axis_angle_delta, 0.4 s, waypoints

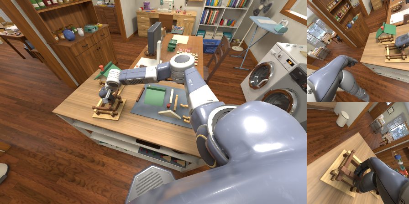R 603 5 130, 11 -16 -98, 63 78 -5, 11, tips 15 33 124, 24 59 126, 6 60 125, -10 43 56, -22 41 51. L 465 306 427, 0 0 -100, -100 0 0, 96, tips 15 12 123, 21 -106 124, 4 -106 125, -13 -107 122, -28 -104 102. Base. Head -28 51. Camera 101 -35 646, 55 -30 -78, -47 -88 0

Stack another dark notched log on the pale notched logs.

right position: 0.0 -0.1 -0.7; rotation: -0.59 0.81 0.01 1.2; gripper: 0.0; thumb: 0.1 1.5 -0.5; index: -0.2 -0.9 -0.3; middle: 0.0 -0.7 -0.3; ring: 0.0 0.0 0.0; little: 0.0 0.0 0.0
left position: 0.0 0.0 0.0
base: 0.0 0.0 0.0
head: 0.1 -0.1
